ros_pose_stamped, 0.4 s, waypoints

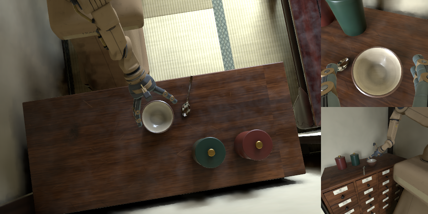R 465 172 97, 73 30 -61, 38 -92 0, 106, tips 0 -63 122, 10 62 123, -10 62 123. Camera 568 162 1118, -11 3 -99, 16 99 1
pose: {position: {x: 0.4655, y: 0.1722, z: 0.0966}, orientation: {x: -0.880, y: -0.173, z: -0.433, w: 0.088}}
gripper: {position: 0.1059}
thumb: {thumb_x: 0.0000, thumb_y: -0.0631, thumb_z: 0.1225}
index: {index_x: 0.0097, index_y: 0.0622, index_z: 0.1233}
middle: {middle_x: -0.0097, middle_y: 0.0619, middle_z: 0.1230}

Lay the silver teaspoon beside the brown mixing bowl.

pose: {position: {x: 0.4349, y: 0.2356, z: 0.1114}, orientation: {x: -0.876, y: -0.190, z: -0.432, w: 0.097}}
gripper: {position: 0.0790}
thumb: {thumb_x: 0.0000, thumb_y: -0.0480, thumb_z: 0.1228}
index: {index_x: 0.0097, index_y: 0.0437, index_z: 0.1236}
middle: {middle_x: -0.0097, middle_y: 0.0424, middle_z: 0.1233}
